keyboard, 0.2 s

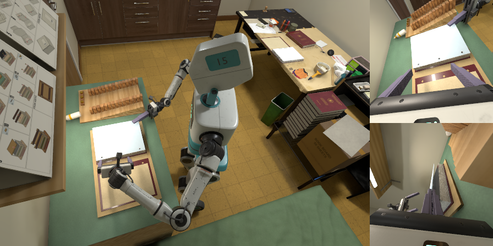R -200 1083 775, -73 5 -68, -4 99 11, 1. L -253 1028 472, -28 71 64, 96 15 26, 128. Base. Camera 1151, 9 80 59, 99 -12 0

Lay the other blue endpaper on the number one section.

R> z25
